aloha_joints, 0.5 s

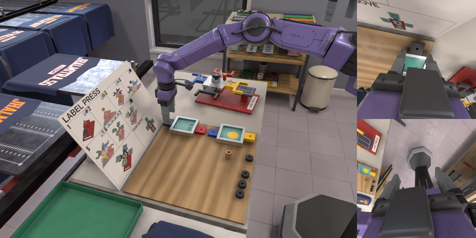R joints 128 20 89 101 89 115 -135, 359 13 389, 0 0 -100, 0 -100 0, 94. L joints 107 39 -39 47 52 -73 8, 434 708 75, 0 0 -100, 78 -63 0, 54. Torso joints 767. Base. Camera -416 963 693, 76 -27 -59, -35 -93 -4
[1.859, 0.673, -0.683, 0.823, 0.912, -1.271, 0.143, 0.57, 2.235, 0.344, 1.548, 1.771, 1.558, 2.010, -2.365, 1.00, 0.767, 0.000, 0.000, 0.000]

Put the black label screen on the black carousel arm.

[1.817, 0.682, -0.657, 0.798, 0.914, -1.253, 0.140, 0.57, 2.235, 0.344, 1.547, 1.771, 1.558, 2.011, -2.366, 1.00, 0.767, 0.000, 0.000, 0.000]
